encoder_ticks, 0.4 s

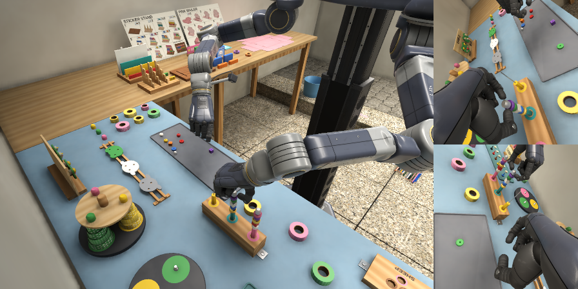R joints 64 68 -95 102 77 -52 -15, 472 -163 942, 2 2 -100, 63 78 3, 11, tips 17 28 106, 18 65 108, 7 43 74, -10 40 66, -21 39 60. L joints 25 66 -69 58 90 -70 -57, 586 71 942, 1 -1 -100, -18 98 -1, 10, tips 18 -29 106, 18 -64 108, 7 -43 73, -10 -41 65, -21 -39 57. Torso joints 631. Base. Camera 907 356 1444, -53 -58 -62, -74 67 0
2774,2825,963,3210,2925,1459,1876,11,17,28,106,18,65,108,7,43,74,-10,40,66,-21,39,60,2330,2799,1259,2702,3068,1247,1396,10,18,-29,106,18,-64,108,7,-43,73,-10,-41,65,-21,-39,57,631,0,0,2048

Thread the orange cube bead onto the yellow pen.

2773,2826,964,3209,2925,1458,1876,11,17,29,106,18,65,108,7,43,74,-10,40,66,-21,39,59,2405,2696,1246,2958,2646,1345,2064,9,18,-29,106,18,-64,108,7,-44,74,-10,-41,65,-21,-39,59,630,0,0,2048
